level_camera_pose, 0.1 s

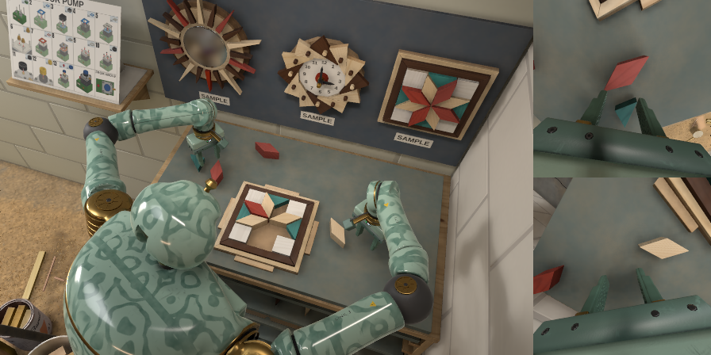R 293 1024 578, 0 100 0, -60 0 80, 47. L -184 1043 893, 0 100 -1, -83 0 -56, 51. Base. Camera 1136, 1 79 61, 100 -1 0
R573756394500600500440500580047 L454761473500600499417500444051 B500500500

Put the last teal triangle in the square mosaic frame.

L446766480500600501413500450051
